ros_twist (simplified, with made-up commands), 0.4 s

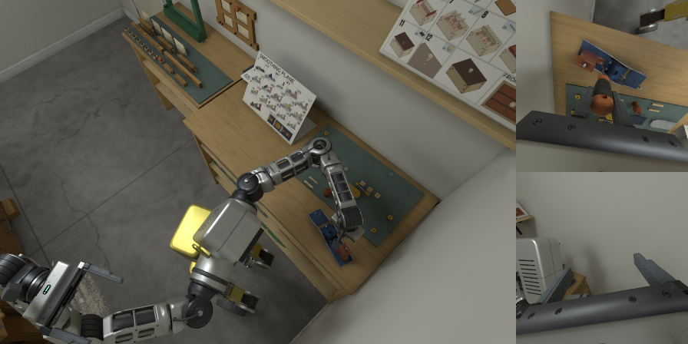R -39 -273 683, 97 6 -24, 8 -99 7, 110. L 424 227 199, 5 10 -99, -90 44 0, 31. Base. Camera 314 -164 1321, -23 41 -88, 93 37 -7

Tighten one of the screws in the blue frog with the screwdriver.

right_twist: {linear: {x: 0.000, y: 0.000, z: 0.000}, angular: {x: 0.00, y: 0.00, z: 0.00}}
right_gripper: {position: 0.110}
left_twist: {linear: {x: -0.009, y: 0.023, z: -0.002}, angular: {x: 0.01, y: -0.01, z: 1.95}}
left_gripper: {position: 0.000}
cmd_vel: {linear: {x: 0.000, y: 0.000}, angular: {z: 0.000}}
